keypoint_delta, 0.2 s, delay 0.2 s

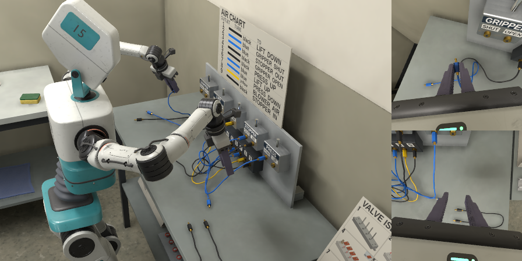R 118 930 1269, 27 96 7, 26 0 -97, 45. L -97 973 1976, 33 86 38, 76 1 -65, 14. Base. Camera 2010, 0 52 85, 100 -1 0

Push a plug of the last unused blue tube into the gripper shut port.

R500500500 L543491494512500462547501453
